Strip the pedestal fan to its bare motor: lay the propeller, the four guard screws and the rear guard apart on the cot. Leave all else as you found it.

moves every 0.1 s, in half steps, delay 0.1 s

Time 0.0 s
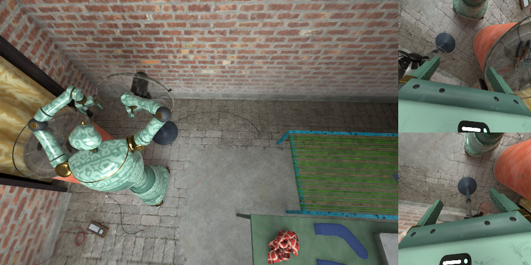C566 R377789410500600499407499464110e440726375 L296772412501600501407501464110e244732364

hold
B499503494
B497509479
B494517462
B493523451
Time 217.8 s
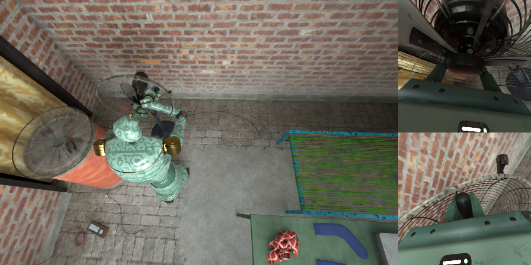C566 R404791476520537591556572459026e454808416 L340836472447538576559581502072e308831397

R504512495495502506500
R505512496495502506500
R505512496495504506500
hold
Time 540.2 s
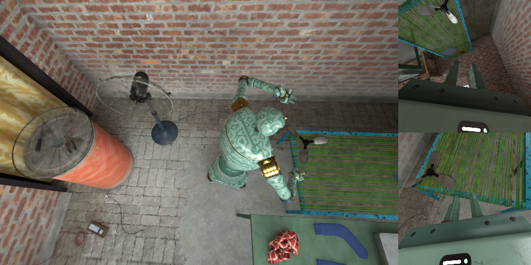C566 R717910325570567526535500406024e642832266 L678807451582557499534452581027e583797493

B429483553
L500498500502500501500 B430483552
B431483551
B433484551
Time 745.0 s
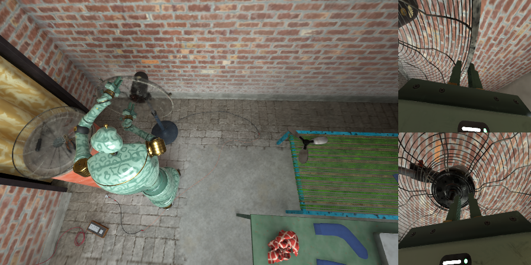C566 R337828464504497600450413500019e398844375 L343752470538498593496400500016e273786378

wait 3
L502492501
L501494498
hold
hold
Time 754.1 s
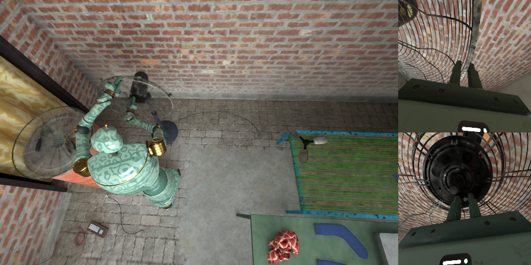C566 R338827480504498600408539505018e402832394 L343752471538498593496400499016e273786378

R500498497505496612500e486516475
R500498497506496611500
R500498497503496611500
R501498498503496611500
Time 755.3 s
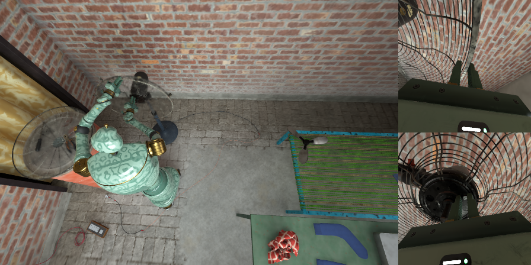C566 R338827480504497600445417500009e396837386 L343752471538498593495400499016e273786378

R501502498497504392500e520488527
R501502498495504388500
R503502500495504388500
R504502498496504386500e516482526
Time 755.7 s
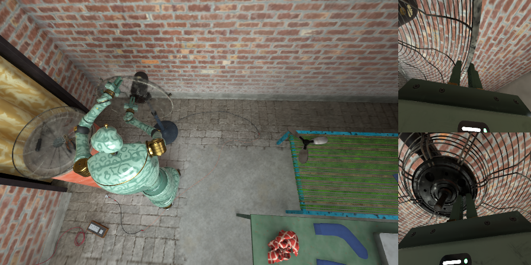C566 R338827480504497600402480503009e400834391 L343752471538498593495400499016e273786378

R504502498496506386500
R504504498495506388500
R506502499495506388500e513478529
R506502499495506388500
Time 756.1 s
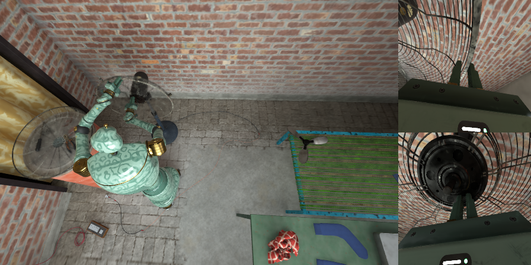C566 R338827480503497600420560504008e403829397 L343752471538498593495400499016e273786378

R506502499496506386500
R506502499496506386500e508472526
R506502499495506388500
R506500499497506389500
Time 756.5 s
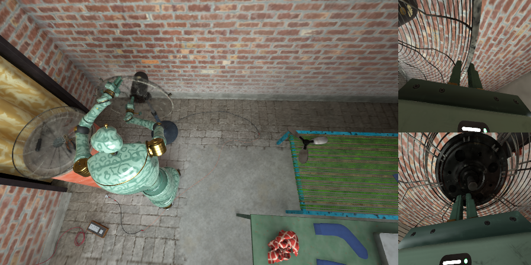C566 R338827480503497600491600503009e405824402 L343752471538498593495400500016e274786378

R506500499498506387500
R506500499496506386500e504464525
R506498499495506388500
R504498501495504388500
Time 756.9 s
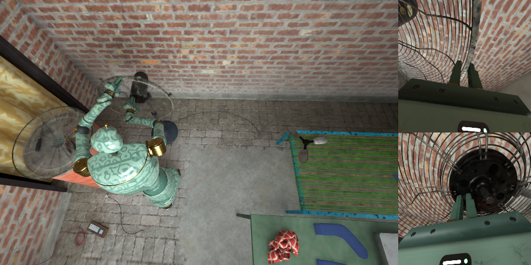C566 R338827479504498600568573499009e405817407 L343752471538498593495400500016e274786378

R504498501498504387500
R504498501498504387500e496462519
R504498501497506389500
R504498501497506389500
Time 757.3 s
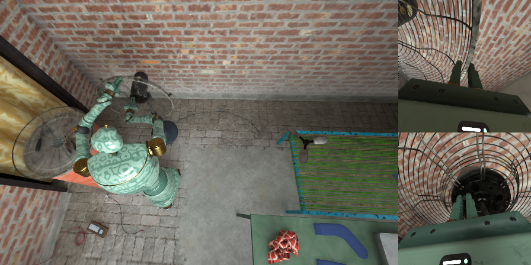C566 R338827479504498600600498496009e404810411 L343752471538498593495400499016e274786378

R503498502497504389500e491458516
R502498501495504388500
R502498501496504386500
R502498501496504396500
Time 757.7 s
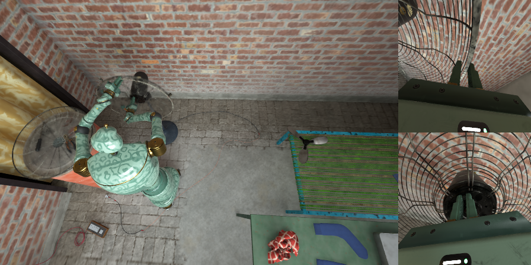C566 R338827479504497600573432495009e403804413 L343752471538498593495400499016e273786378

R500498503498502434500
hold
hold
hold
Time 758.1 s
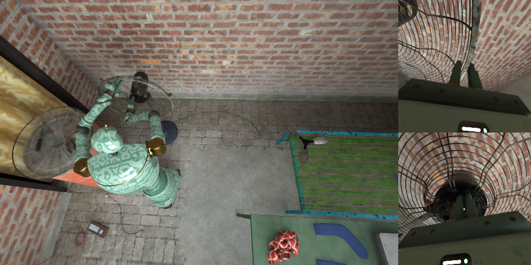C566 R338827479504497600531405496009e401799414 L343752470538498593495400499016e273786378

R500500503500498547510e504508498
R502500501502496593509
R502498501503496611500
R498496499503496611500
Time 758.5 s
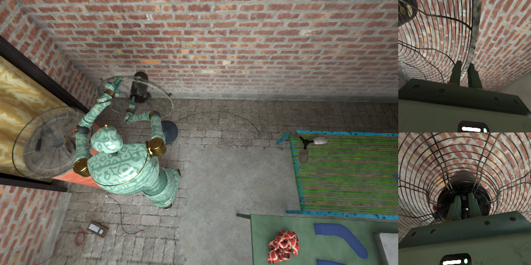C566 R339827479504497600568427495017e403804413 L343752471538498593495400499016e273786378

R498498499503496611500 L500496497
R500498497505496612500e507534488
R501500498506496611500
R500500497504496610500
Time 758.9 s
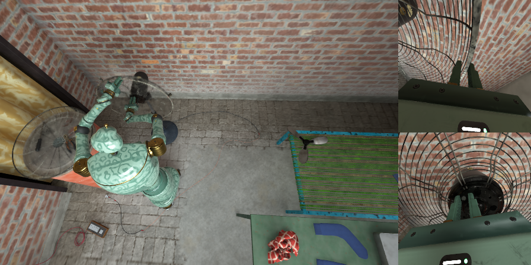C566 R338827480504498600600503496018e405812410 L343752471538498593495400499016e273786378

R501498498503496611500
R500498497505496612500e501532481
R500498497503496611500
R500498497504496610500
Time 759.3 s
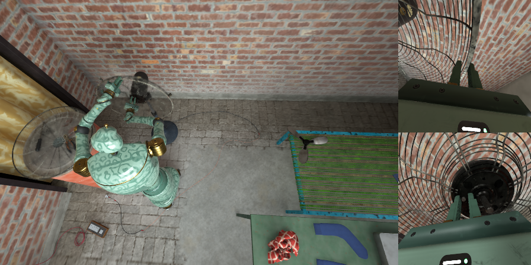C566 R338827480504498600572569498018e405818406 L343752471538498593495400499016e273786378

R500498497504496610500
R500498497505496612500e495526479
R500498497505496612500
R501500498504496610500
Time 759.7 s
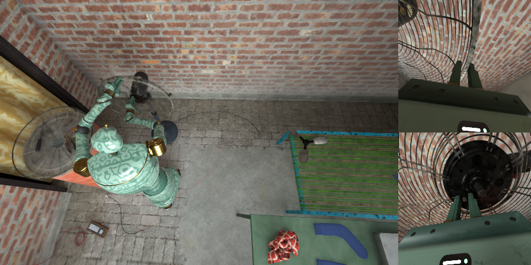C566 R338827480504498600487599503018e404826400 L343752471538498593495400499016e273786378

R500500497504496610500
R500498497503496611500e489522477
R500498497503496611500
R500496497505496612500
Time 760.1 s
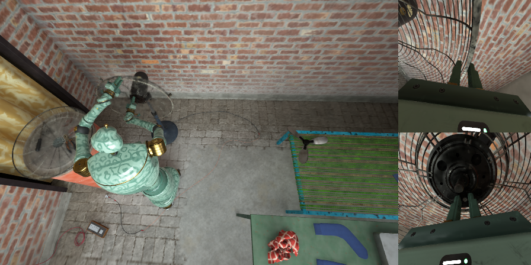C566 R338827480504498600418557505018e402831395 L343752470538498593495400499016e273786378

R500498497504496610500e488518476
R500498497504496610500
R500498500505496612500
R500498497505496612500e485514477
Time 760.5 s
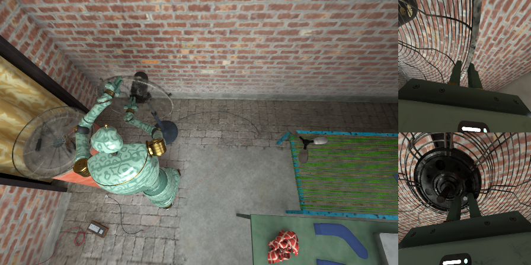C566 R338827480504498600403477503018e399835389 L343752471538498593495400499016e273786378

R500498497504496610500
R501498498505496602500
R500500497502498566500
R500498497501498523500
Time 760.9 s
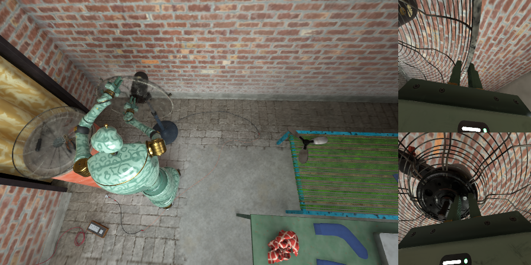C566 R338827480505497600447416500018e396837384 L343752471538498593495400499016e273786378

hold
hold
hold
hold
hold
